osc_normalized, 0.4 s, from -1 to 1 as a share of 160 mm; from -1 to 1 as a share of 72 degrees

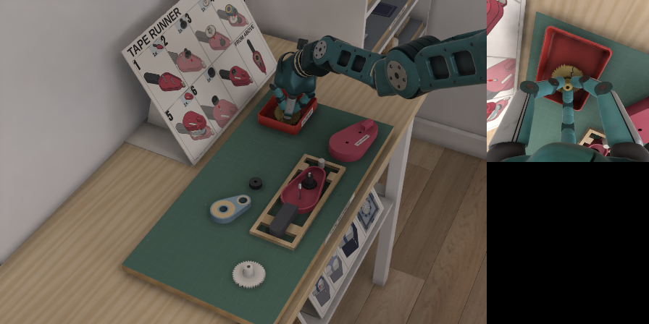R 685 -144 59, 24 -5 -97, -97 -9 -23, 12, tips 0 -15 152, 12 7 153, -12 7 153. Camera -172 821 1098, 53 -50 -68, -71 -70 -3

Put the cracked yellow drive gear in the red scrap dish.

[0.000, 0.000, 0.000, 0.000, 0.000, 0.000, 0.73, 0.000, -0.038, 0.006, 0.039, 0.025, 0.007, -0.038, 0.024, 0.006]
